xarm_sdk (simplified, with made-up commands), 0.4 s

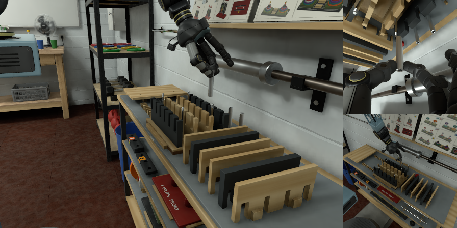R 677 -131 255, 29 -47 -84, 88 47 5, 8, tips 0 -17 175, 30 95 176, 0 15 177, -30 94 176. Camera 180 -798 389, 44 83 -33, 89 -47 1
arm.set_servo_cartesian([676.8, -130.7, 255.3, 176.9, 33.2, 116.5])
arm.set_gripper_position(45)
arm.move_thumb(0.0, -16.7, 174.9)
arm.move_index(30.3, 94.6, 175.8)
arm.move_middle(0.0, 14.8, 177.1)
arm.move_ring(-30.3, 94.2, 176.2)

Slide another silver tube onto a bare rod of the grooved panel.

arm.set_servo_cartesian([677.0, -146.2, 241.3, 177.4, 35.1, 118.2])
arm.set_gripper_position(0)
arm.move_thumb(0.0, 2.3, 165.9)
arm.move_index(30.3, 95.0, 175.5)
arm.move_middle(0.0, -15.3, 162.0)
arm.move_ring(-30.3, 94.1, 176.3)
